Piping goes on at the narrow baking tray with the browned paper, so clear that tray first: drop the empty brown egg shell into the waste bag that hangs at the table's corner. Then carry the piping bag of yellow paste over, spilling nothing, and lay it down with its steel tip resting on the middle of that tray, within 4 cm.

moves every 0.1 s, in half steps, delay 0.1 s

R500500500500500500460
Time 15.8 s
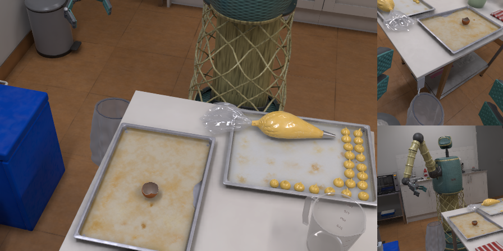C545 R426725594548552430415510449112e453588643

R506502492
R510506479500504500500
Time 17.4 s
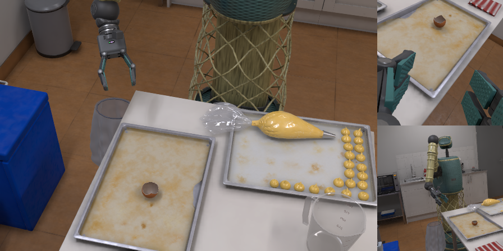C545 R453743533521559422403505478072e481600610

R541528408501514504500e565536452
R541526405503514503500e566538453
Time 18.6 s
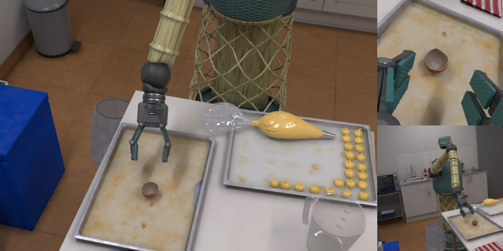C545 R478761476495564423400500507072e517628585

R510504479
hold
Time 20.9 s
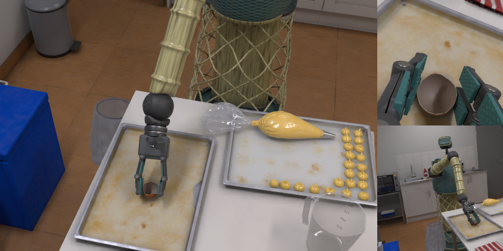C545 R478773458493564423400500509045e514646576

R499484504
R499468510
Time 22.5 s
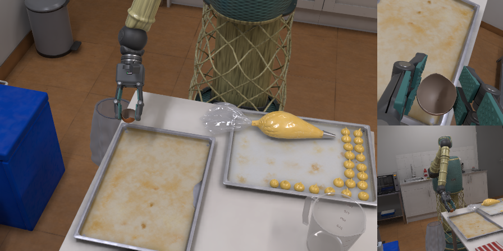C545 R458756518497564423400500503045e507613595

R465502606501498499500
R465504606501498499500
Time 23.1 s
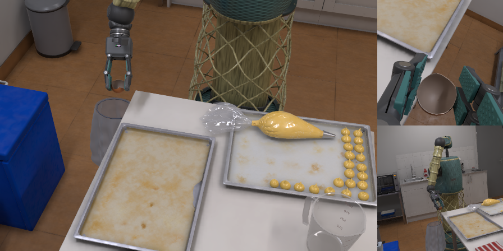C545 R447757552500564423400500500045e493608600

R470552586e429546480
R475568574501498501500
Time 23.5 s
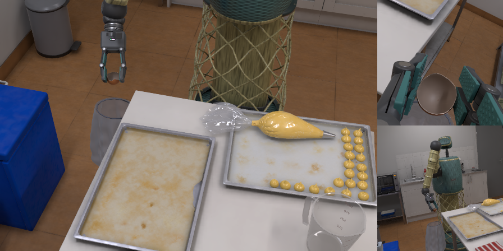C545 R441767571501564423400500498045e478617596

R493548524
R497530514
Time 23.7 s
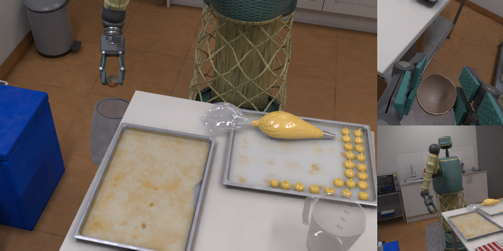C545 R439774575502564423400500497045e471625593

R500512506e499514490
hold
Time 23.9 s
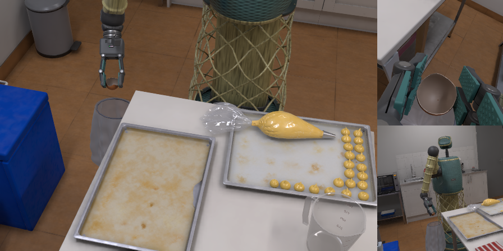C545 R438778577502564423400500497045e468628592

hold
hold
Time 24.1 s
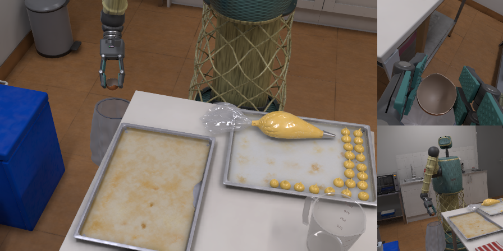C545 R438778577502564423400500497045e469629591

R500500500500500500521
hold
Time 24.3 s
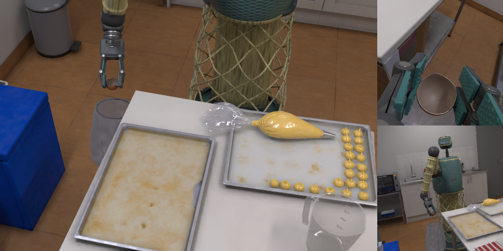C545 R438778577502564423400500497045e469629591

hold
hold
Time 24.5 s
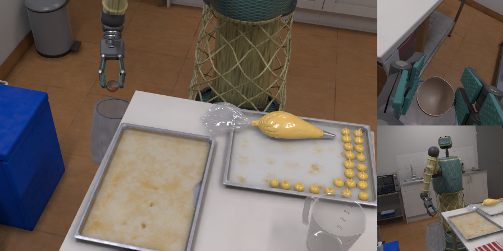C545 R438778577502564423400500497059e469629591

hold
hold
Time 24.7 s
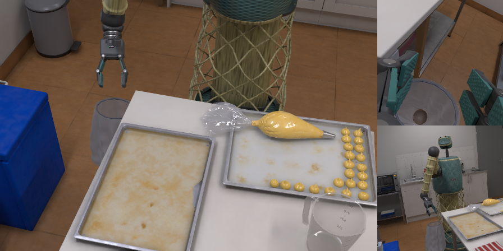C545 R438778577502564423400500497066e469629591

hold
hold
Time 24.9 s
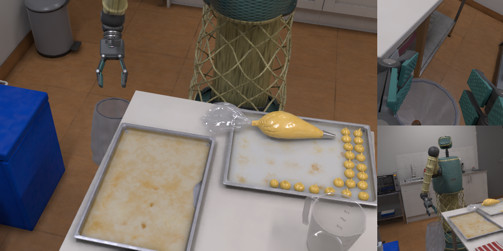C545 R438778577502564423400500497066e469629591

hold
hold
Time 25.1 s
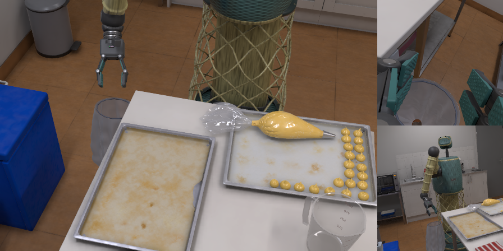C545 R438778577502564423400500497066e469629591

R504486499500496500500
R510468496500490500500
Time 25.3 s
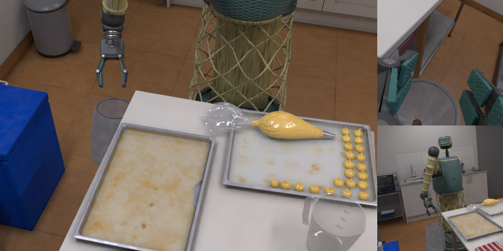C545 R438778577502564423400500497066e469629591

R517444492500484500500
R525424489500478500500e540430534
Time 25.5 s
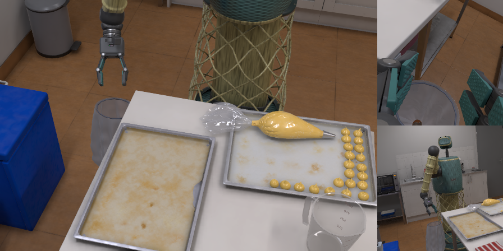C545 R439775577505564423400500494066e470626593

R540414483500472500500e558424538
R552420476500470500500e564428538
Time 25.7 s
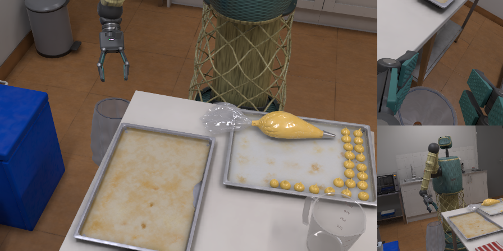C545 R442767575511564424401500486066e474618596

R561438470500470500500e558444530
R566458467500468500500e551464517
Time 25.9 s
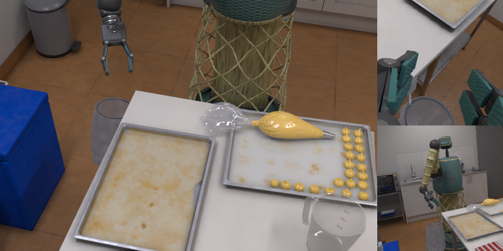C545 R447758573519564426403500475066e481611601

R576476463501466499500e549482504
R585488458501466499500e551492497
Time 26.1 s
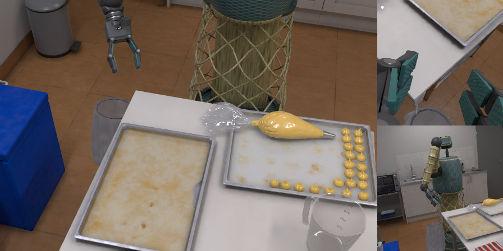C545 R455753570527565429407499464066e487606603

R592492453499468499500e555498493
R596496455499468499500e557502492
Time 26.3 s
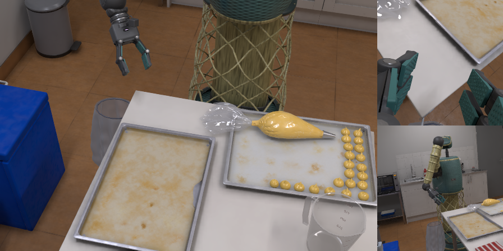C545 R464752565536565433412500452066e493605602

R596496455500468500500e558502493
R596498455500470500500e530492504
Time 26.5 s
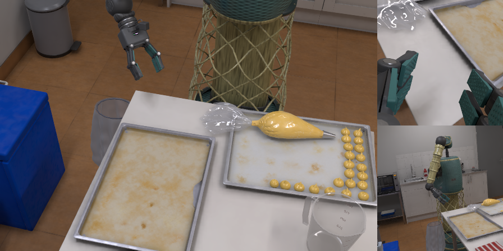C545 R474752560544565438419500442066e500605602

R595496453499470499500e504488513
R595496453500468497500e508492508
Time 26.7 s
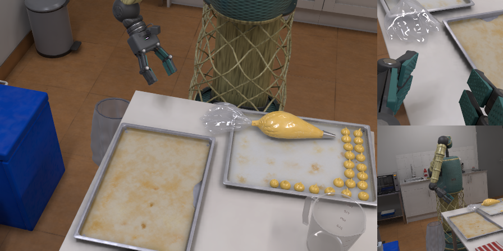C545 R485751555551565443426500433066e504605602

R593498455501468499500e496492507
R596498455500468500500e501498501
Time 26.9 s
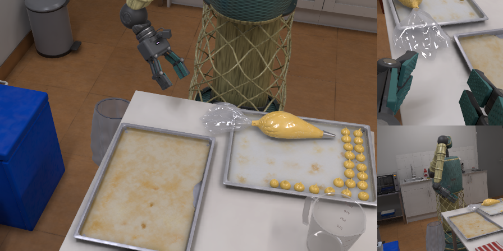C545 R495751550558564450434500425066e505604603

R588498458499468499500e494504497
R585500460500466500500e487510493
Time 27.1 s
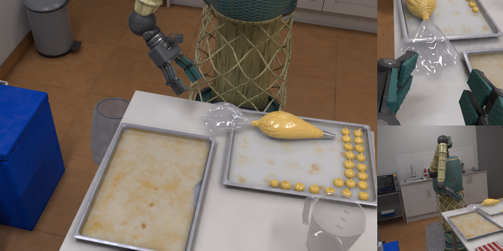C545 R506751545563565457444500417066e505603603

R583504459500468500500e507516484
R585510458501472499500e504522479
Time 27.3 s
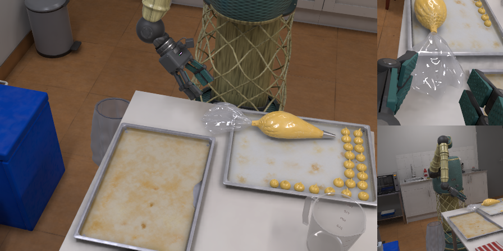C545 R515751541568565466455500411066e504604602

R592518456501474499500e497528475
R588520458499476499500e508534472
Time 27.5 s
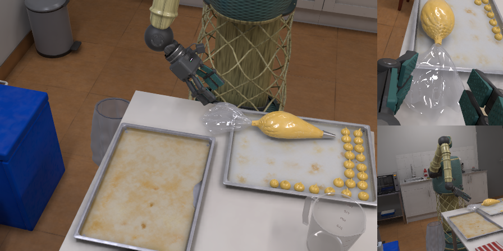C545 R524752536571565474465501406066e506607600

R576520463499478499500e497534472
R564518470500480500500e490532476
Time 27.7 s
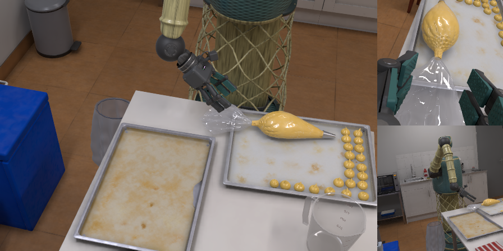C545 R534754532574565480474501403066e507610597

R542514477500486500500e501524482
R527508487499492499500e510516487
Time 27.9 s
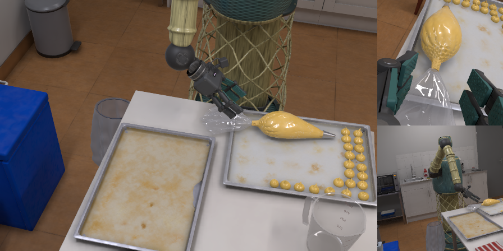C545 R541756528575565486482501402066e506614594

R514502494499496499500
hold
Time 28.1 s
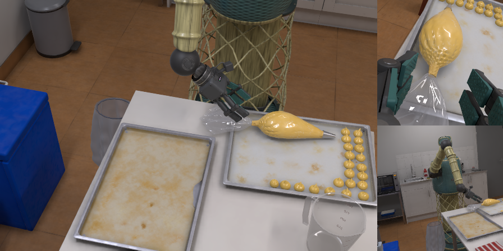C545 R545757527576564489485500401066e507616593

hold
hold
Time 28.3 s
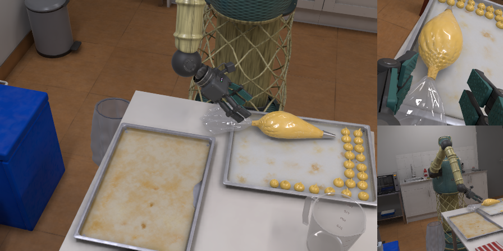C545 R545757526576564489486500401066e508616592

R508510503
R517522506
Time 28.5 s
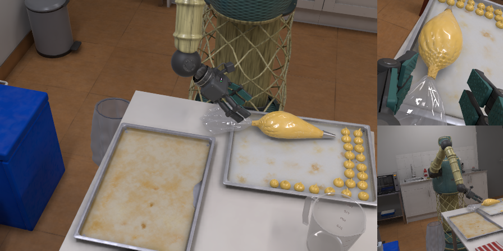C545 R545757526576564489486500401066e507616592

R524540507
R527550507
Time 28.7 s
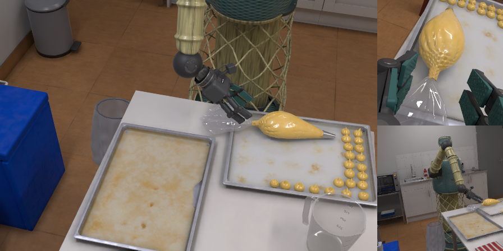C545 R547759527576564489486500401066e508617591

R521548507e482534479
R513538504e462528484
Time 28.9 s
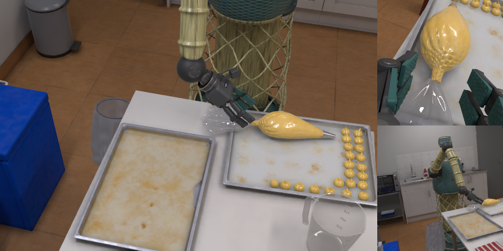C545 R550765528576564489486500401066e507621589

R506528503e467522487
R503520500e487516490
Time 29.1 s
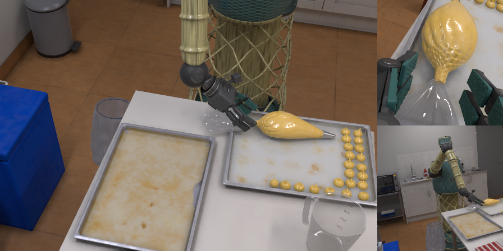C545 R551769528576564489486500401066e503624587

R504512499
hold
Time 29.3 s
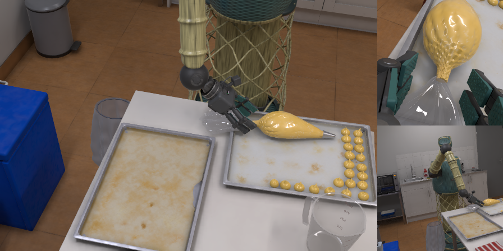C545 R552772528576564489486500401066e502626586

hold
R499498501
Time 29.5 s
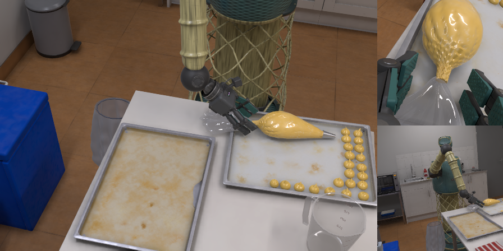C545 R552772528576564489486500401066e502627586

hold
hold
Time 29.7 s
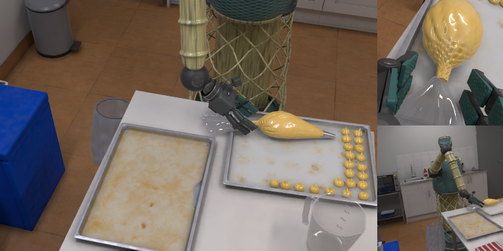C545 R552772528576564489486500401066e502627586

hold
hold
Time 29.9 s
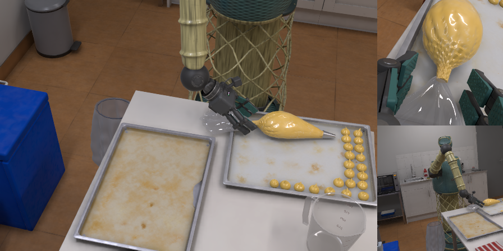C545 R552772528576564489486500401066e502627586

hold
R500500500500500500460
R500500500500500500460
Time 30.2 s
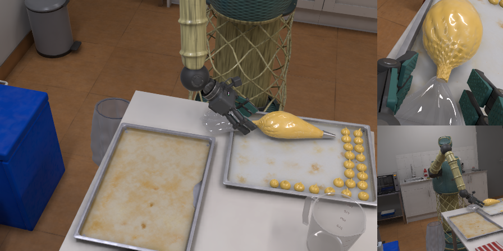C545 R552772528576564489486500401065e502627586

R500500500500500500460
R500500500500500500490
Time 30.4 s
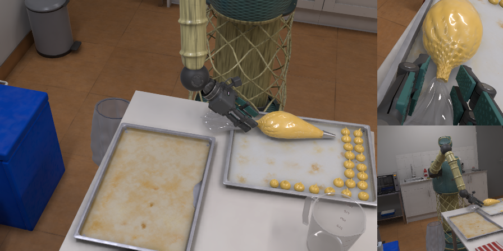C545 R552772528576564489486500401027e502627586

R500500500500500500490
R500500500500500500490
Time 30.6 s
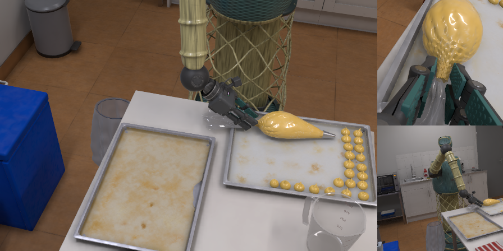C545 R552772528576564489486500401026e502627586

R500498500500500500490
R501498501500500500495
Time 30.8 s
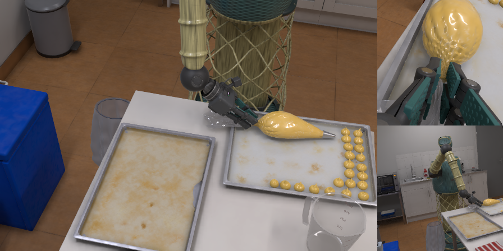C545 R552772528576564489486500401011e502627586

R501500501500500500494
R500500500500500500493
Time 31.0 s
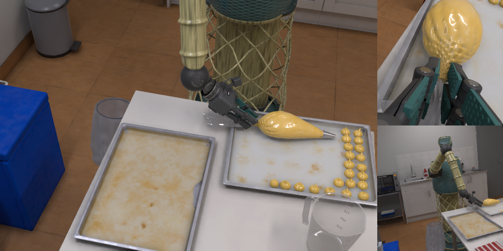C545 R552772528576564489486500401008e502627586

R500500500500500500495
hold
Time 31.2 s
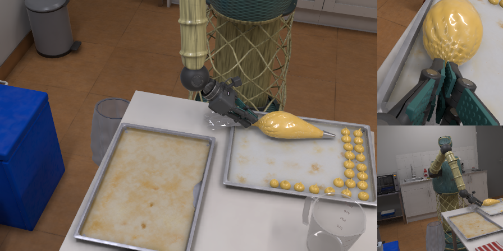C545 R552772528576564489486500401003e502627586

hold
hold
hold
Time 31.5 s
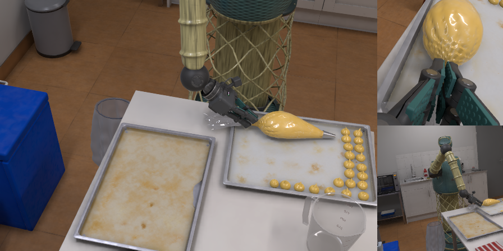C545 R552772528576564489486500401003e502627586

hold
hold
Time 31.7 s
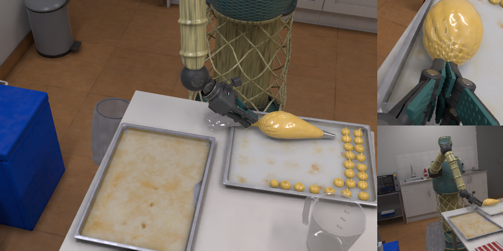C545 R552772528576564489486500401002e502627586

hold
R497498500
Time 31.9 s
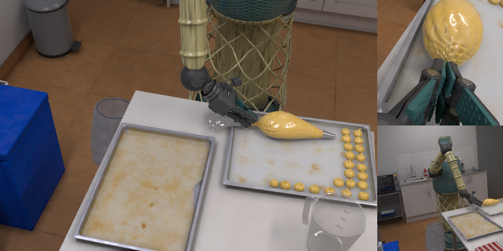C545 R552772528576564489486500401002e502627586

R493492501
R483482503
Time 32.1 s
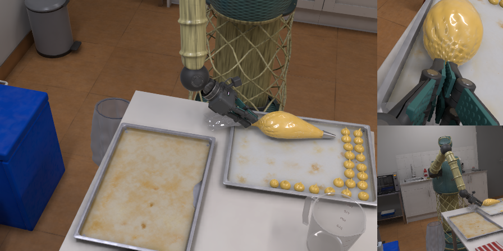C545 R552772528576564489486500401002e502627586

R463472506
R445466510
